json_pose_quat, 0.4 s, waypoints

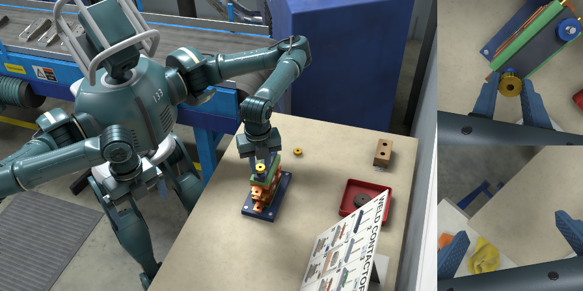R 386 -158 276, 0 0 -100, 0 100 0, 110. L 399 189 171, 0 0 -100, 45 89 0, 28. Base. Camera 1063 -326 1076, -62 37 -69, 59 80 -11
{"right": {"position": [0.386, -0.158, 0.276], "rotation": [0.000, 0.000, -1.000, 0.000], "gripper": 0.110}, "left": {"position": [0.399, 0.189, 0.171], "rotation": [0.001, -0.232, -0.973, 0.000], "gripper": 0.028}, "base": [0.000, 0.000, 0.000]}

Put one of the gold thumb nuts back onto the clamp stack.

{"right": {"position": [0.385, -0.158, 0.277]}, "left": {"position": [0.399, 0.189, 0.176], "rotation": [0.001, -0.283, -0.959, 0.000], "gripper": 0.000}}
